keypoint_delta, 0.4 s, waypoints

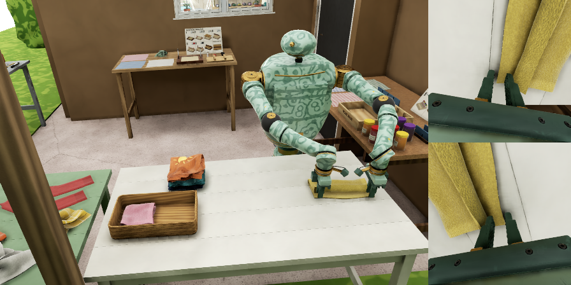R 417 908 1153, 1 99 11, -6 11 -99, 20. L 633 907 1141, 1 99 10, 5 -10 99, 20. Base. Camera 1736, -2 48 88, 100 5 0

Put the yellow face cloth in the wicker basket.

R498500487500503487501498487 L501500488497503488498498487 B500500500
